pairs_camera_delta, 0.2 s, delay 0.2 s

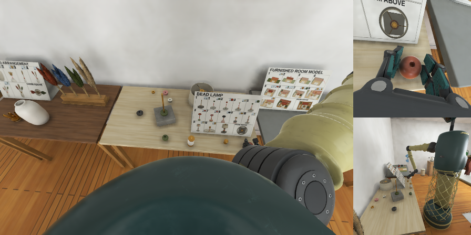R 483 177 953, 27 -19 94, 93 29 -21, 52. Base. Head -30 55. Camera 921, 0 -57 -82

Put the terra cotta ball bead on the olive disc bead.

position x=-12 y=-18 z=-18 rotation rx=+0.0 ry=-0.4 rz=-1.0 grip=-6 | base forward=+0 left=+0 turn_left=+0.0 | head pan=+0.1 tilt=-0.1
